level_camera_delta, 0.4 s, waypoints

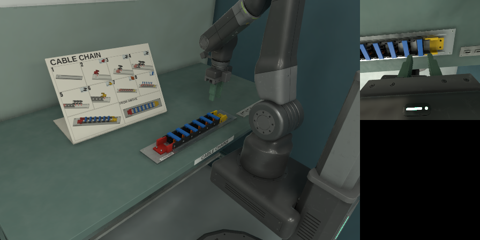R 176 468 976, 0 100 0, 69 0 72, 32. Base. Camera 593, 4 52 86, 100 -8 0

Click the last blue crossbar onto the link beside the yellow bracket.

R501465500500500500500 B500500500
